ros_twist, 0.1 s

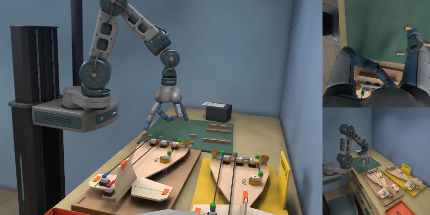R 449 36 888, 0 1 -100, 88 -47 0, 4, tips 0 -11 128, 108 0 150, 0 12 128, -107 0 151. Base. Camera 848 -1126 1254, -34 91 -24, 93 35 4

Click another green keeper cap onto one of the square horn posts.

twist: {linear: {x: 0.003, y: -0.242, z: 0.022}, angular: {x: -0.01, y: 0.00, z: -0.22}}
gripper: {position: 0.000}
thumb: {thumb_x: 0.000, thumb_y: 0.000, thumb_z: 0.000}
index: {index_x: 0.000, index_y: 0.000, index_z: 0.000}
middle: {middle_x: 0.000, middle_y: 0.000, middle_z: 0.000}
ring: {ring_x: 0.000, ring_y: 0.000, ring_z: 0.000}
cmd_vel: {linear: {x: 0.000, y: 0.000}, angular: {z: 0.00}}
